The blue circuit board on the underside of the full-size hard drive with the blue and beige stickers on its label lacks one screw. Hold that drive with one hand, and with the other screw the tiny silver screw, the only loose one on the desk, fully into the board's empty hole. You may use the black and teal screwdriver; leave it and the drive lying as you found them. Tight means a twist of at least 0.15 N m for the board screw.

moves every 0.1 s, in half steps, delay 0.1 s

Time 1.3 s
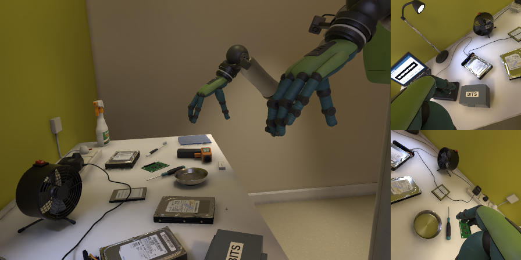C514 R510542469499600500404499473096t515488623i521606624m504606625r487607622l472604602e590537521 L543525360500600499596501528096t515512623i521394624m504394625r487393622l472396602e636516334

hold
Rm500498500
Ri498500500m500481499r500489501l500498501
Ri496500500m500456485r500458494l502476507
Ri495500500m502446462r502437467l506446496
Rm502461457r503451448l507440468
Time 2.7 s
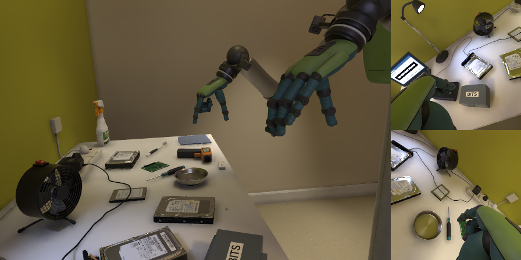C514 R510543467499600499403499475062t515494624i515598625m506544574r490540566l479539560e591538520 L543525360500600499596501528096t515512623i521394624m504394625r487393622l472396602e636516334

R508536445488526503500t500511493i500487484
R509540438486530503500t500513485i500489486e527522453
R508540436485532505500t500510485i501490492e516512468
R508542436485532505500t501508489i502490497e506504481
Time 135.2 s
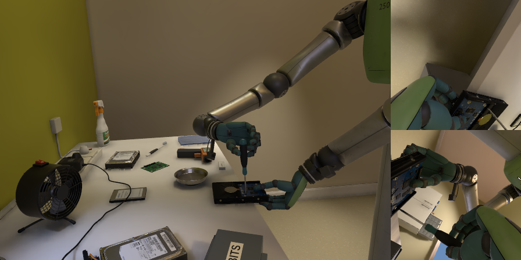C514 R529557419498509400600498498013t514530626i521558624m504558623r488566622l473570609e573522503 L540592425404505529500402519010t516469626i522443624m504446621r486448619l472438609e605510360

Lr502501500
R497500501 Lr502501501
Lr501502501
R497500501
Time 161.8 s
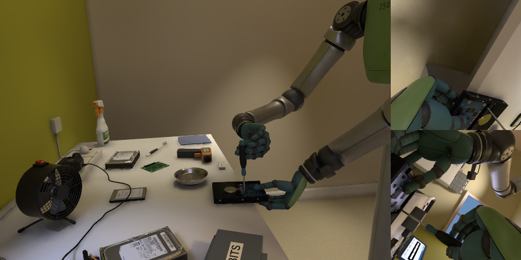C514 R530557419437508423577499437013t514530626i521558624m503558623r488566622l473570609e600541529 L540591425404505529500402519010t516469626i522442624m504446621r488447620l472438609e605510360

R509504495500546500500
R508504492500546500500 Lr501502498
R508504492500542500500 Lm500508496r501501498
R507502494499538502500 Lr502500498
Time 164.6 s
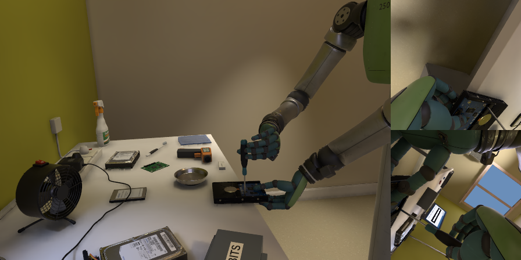C514 R530557419414509450550498413013t514530626i521558624m504558623r488566622l473570609e607544532 L540591425404505529500402519010t516469626i522442624m504445621r487448621l472438609e605510360

R493502506498454499500 Lr501499499
R491500505498452499500 Lr501500498
R491500505500452500500 Lr500501499
R492500503500452500500 Lr500501500
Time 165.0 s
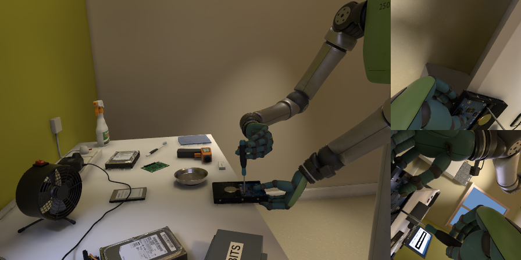C514 R530557420435508425576498434013t514530626i521558624m504558623r488566622l473570609e602542528 L540591425404505529500402519010t516469626i522442624m504445621r488447619l472438609e605510360

R491500501500452500500 Lr499502501
R489500500501452498500 Lr499503501
R489500500503452499500 Lr499503501
R490500498502454501500 Lr500503500
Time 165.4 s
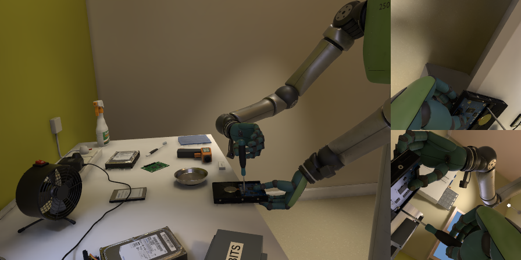C514 R529558420466508406594498465013t514530626i521558624m504558623r488566622l473570609e587535520 L540591425404506529500402519010t516469626i522442624m504445621r487448620l472438609e605510360

R493500497500460500500 Lr501502499
R494500498500472500500 Lr502501498
R496500498502484501500 Lr502498499
R500502500503492499500 Lr502497499
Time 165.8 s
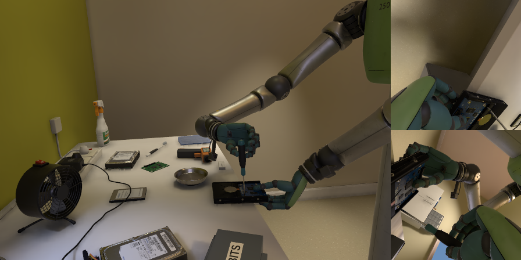C514 R528558419494507400600498494013t514530626i521558624m504558623r488566622l473570609e575524504 L540592425404506529500402519010t516469626i522442624m504446621r488448621l472438609e605510360

R501504498 Lt500477492r500498499
Lr499500499
Lr499502500
hold
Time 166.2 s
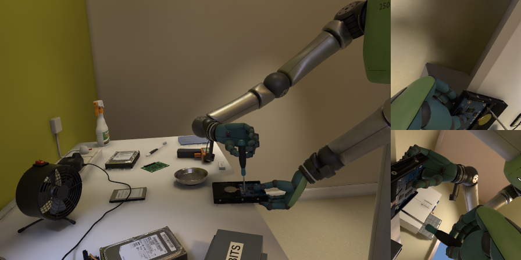C514 R528558419498508400600498498013t514530626i521558624m504558623r488566622l473570609e573522501 L540591425404505529500402519010t516469626i522442624m504445621r488446619l472438609e605510360

hold
R499500502
Lr499501500
R499500502 Lr499502500
hold
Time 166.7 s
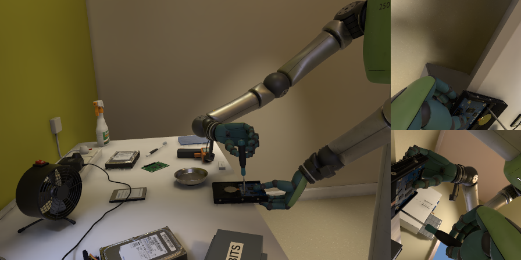C514 R528558419498508400600498498013t514530626i521558624m504558623r488566622l473570609e573522501 L540592425404506529500402519010t516469626i522442624m504446621r488447620l472438609e605510360

R500502500 Lr500502500
Lr501502500
R500502500
Lr502502499
Lr502501498
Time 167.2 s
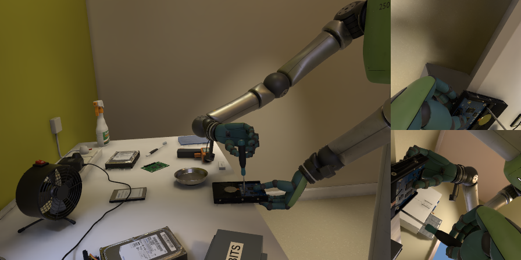C514 R528558419498508400600498497013t514530626i521558624m504558623r488566622l473570609e573522501 L540592425404506529500402519010t516469626i522442624m504446621r488448621l472438609e605510360

Lr501500498
Lr500500498
Lr498500499
Lr498501500
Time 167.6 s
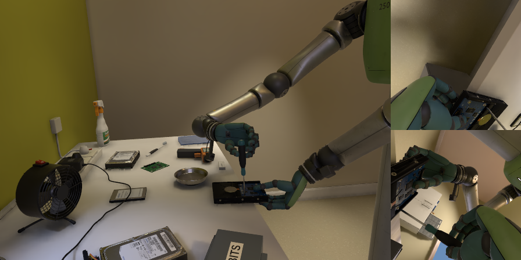C514 R528558419498508400600498497013t514530626i521558624m504558623r488566622l473570609e573522501 L540592425404505529500402519010t516469626i522442624m504446621r489447619l472438609e605510360

R500502500500504500500 Lr499502501
R502502501500512500500 Lr499503501
R504504502500522500500 Lr500503501
R506502500500528500500 Lr501503500
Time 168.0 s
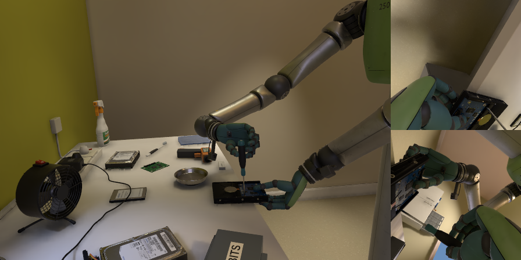C514 R528558420491509401600498491013t514530626i521558624m504558623r488566622l473570609e575524504 L540592425404506529500402519010t516469626i522442624m504446621r487448621l472438609e605510360

R508502501500532500500 Lr502502499
R507502503500534500500 Lr502501498
R506502502500526500500 Lr502499499
R504502502500516500500 Lr501498499
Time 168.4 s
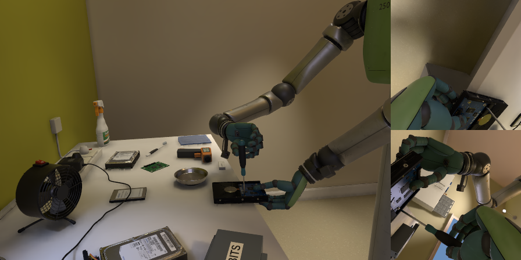C514 R529558420468509406595498468013t514530626i521558624m504558623r488566622l473570609e585533518 L540592425404505529500402519010t516469626i522442624m504446621r488448620l472438609e605510360

Lr500499499
Lr498500499
Lr499501500
hold
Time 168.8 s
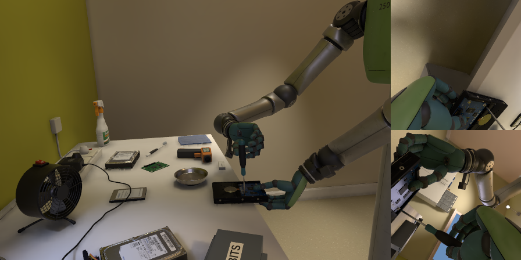C514 R529558420464509407593498464013t514530626i521558624m504558623r488566622l473570609e588535521 L540591425404505529500402519010t516469626i522442624m504446621r488447619l472438609e605510360

hold
R501504498
R501506498500502500500 Lr500501500
R501506498500508500500
R502506501500514500500 Lr499502501
R504506500500524500500
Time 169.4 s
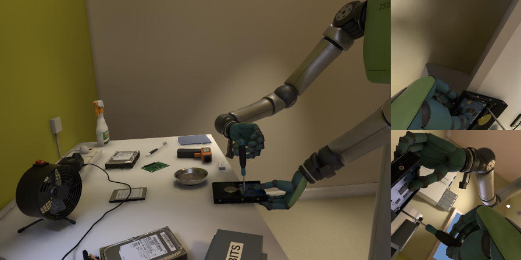C514 R529558420462508408592498462013t514530626i521558624m504558623r488566622l473570609e589536522 L540592425404505529500402519010t516469626i522442624m504446621r488447620l472438609e605510360

R507506499500536500500 Lm500507497r500502500
R508504497500542500500 Lr501502499
R509504495500544500500 Lr501502498
R509504495500546500500 Lr501500498
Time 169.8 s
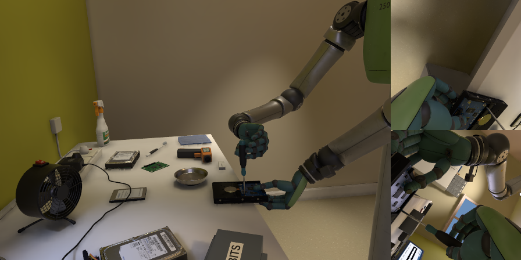C514 R530558420442508419581498441013t514530626i521558624m504558623r488566622l473570609e598541528 L540592425404506529500402519010t516469626i522442624m504446621r487448621l472438609e605510360

R509504495502546501500 Lt499477493r501499498
R509504495502546501500
R508504492500546500500
R508502490500544500500 Lr500501501
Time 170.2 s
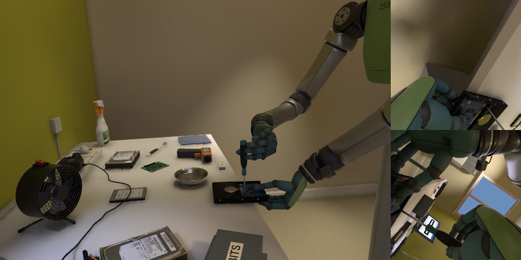C514 R530557420418508443557499418013t514530626i521558624m504558623r488566622l473570609e607544531 L540592425404505529500402519010t516469626i522442624m503446621r489447619l472438609e605510360

R508502492499542502500e431454521 Lr499501501
R503502499499542502500e465482490
R506502492500544500500e493510465
R503504493500544500500 Lr500501500
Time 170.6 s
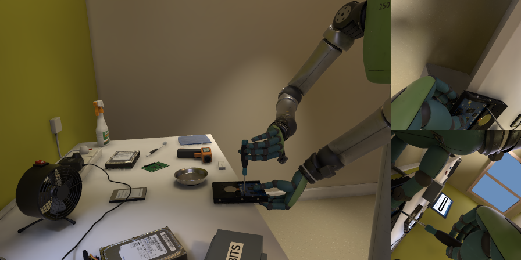C514 R532557419404508472528498404013t514530626i521558624m504558623r488566622l473570609e597538534 L540592425404506529500402519010t516469626i522442624m503446621r488447620l472438609e605510360

R503504493500540500500
R502504494501532498500 Lr500502500
R502504496501522498500 Lr501502500
R501504498502512501500
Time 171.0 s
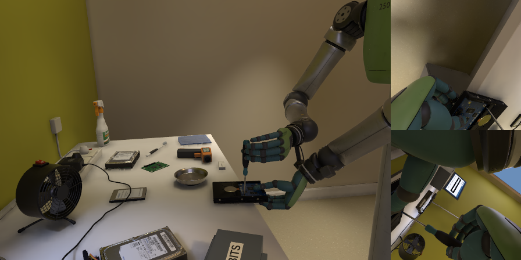C514 R532558419400508500500498400013t514530626i521558624m504558623r488566622l473570609e601543524 L540592425404506529500402519010t516469626i522443624m503446621r488448620l472438609e605510360

Lr501502499
R497504501500502500500 Lr500501498
hold
Lr499500498
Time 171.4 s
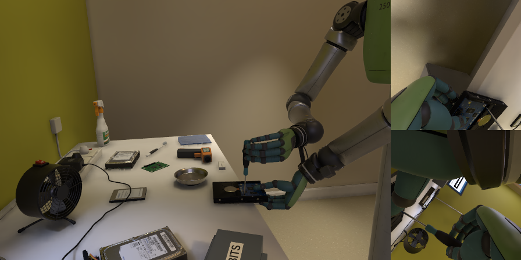C514 R532558419400508506494498400013t514530626i521558624m504558623r488566622l473570609e602545521 L540592425404506529500402519010t516469626i522442624m503446621r488448620l472438609e605510360

R497500501500496500500
R497498501500490500500 Lr499501500
R497496503500486500500 Lr500502501
R496496505500484500500 Lr501504501
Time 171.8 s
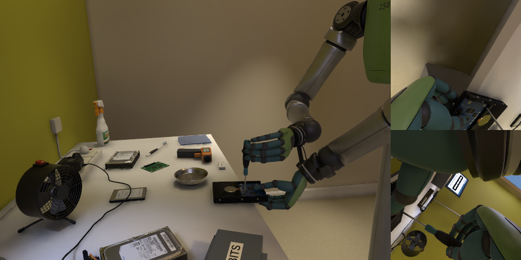C514 R532558419400508501499498400013t514530626i521558624m504558623r488566622l473570609e601544523 L540592425404506529500402519010t516469626i522442624m503446621r487447619l472438609e605510360

R498498506498474499500
R497498507498464499500 Lr502503500
R493498510500456500500 Lr502502499
R492496508500454500500 Lr501501498
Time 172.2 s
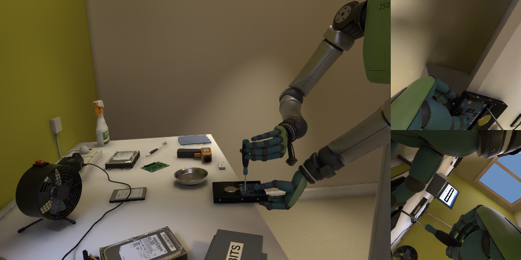C514 R532557419403508478522498402013t514530626i521558624m504558623r488566622l473570609e598540531 L540592425404506529500402519010t516469626i522443624m503446621r489448621l472438609e605510360

R494498504501458498500 Lr500499499
R496504505501464498500e573548476 Lr498498499
R495506507501466498500e562544467 Lr498499499
R494504508500462500500 Lr498500499
